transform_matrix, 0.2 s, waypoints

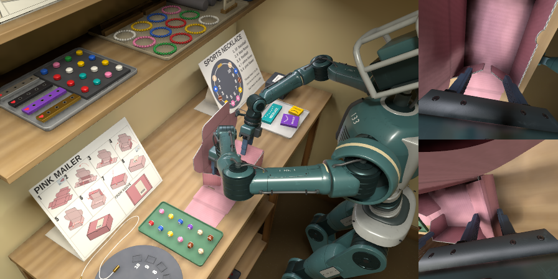R 495 -37 56, -2 29 -96, 2 -96 -30, 39. L 489 157 80, 2 -1 -100, -100 1 -2, 69. Base. Camera 30 980 1098, 40 -63 -66, -84 -54 0
right matrix: 1.000 0.022 -0.021 0.495 0.027 -0.955 0.295 -0.037 -0.014 -0.295 -0.955 0.056; gripper: 0.039
left matrix: -0.013 -1.000 0.017 0.489 -1.000 0.013 -0.007 0.157 0.007 -0.017 -1.000 0.080; gripper: 0.069
base: 0.000 0.000 0.000

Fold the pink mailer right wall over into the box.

right matrix: 1.000 0.026 -0.002 0.502 0.026 -0.997 0.066 -0.037 0.000 -0.066 -0.998 0.046; gripper: 0.034
left matrix: -0.012 -1.000 0.006 0.487 -1.000 0.012 0.002 0.163 -0.002 -0.006 -1.000 0.066; gripper: 0.070
